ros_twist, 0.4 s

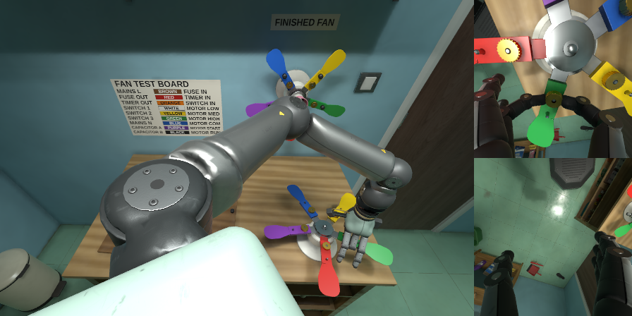R 522 -271 453, 0 0 -100, 0 100 0, 126, tips 0 -75 145, 23 74 147, 0 74 147, -23 74 147. L 571 214 112, 0 -1 -100, 71 70 -1, 18, tips 0 20 129, 23 -82 143, 0 -16 131, -23 -82 143. Base. Head 64 42. Camera 92 74 785, 32 66 -67, 90 -44 0

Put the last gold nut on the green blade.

right_twist: {linear: {x: 0.000, y: 0.000, z: 0.000}, angular: {x: 0.00, y: 0.00, z: 0.00}}
right_gripper: {position: 0.126}
right_thumb: {thumb_x: 0.000, thumb_y: 0.000, thumb_z: 0.000}
right_index: {index_x: 0.000, index_y: 0.000, index_z: 0.000}
right_middle: {middle_x: 0.000, middle_y: 0.000, middle_z: 0.000}
right_ring: {ring_x: 0.000, ring_y: 0.000, ring_z: 0.000}
left_twist: {linear: {x: 0.001, y: -0.001, z: 0.002}, angular: {x: 0.00, y: 0.01, z: 0.03}}
left_gripper: {position: 0.020}
left_thumb: {thumb_x: 0.000, thumb_y: 0.011, thumb_z: 0.004}
left_index: {index_x: 0.000, index_y: 0.000, index_z: 0.000}
left_middle: {middle_x: 0.000, middle_y: -0.016, middle_z: 0.004}
left_ring: {ring_x: 0.000, ring_y: 0.000, ring_z: 0.000}
cmd_vel: {linear: {x: 0.000, y: 0.000}, angular: {z: 0.000}}
head: {pan: 0.00, tilt: 0.00}
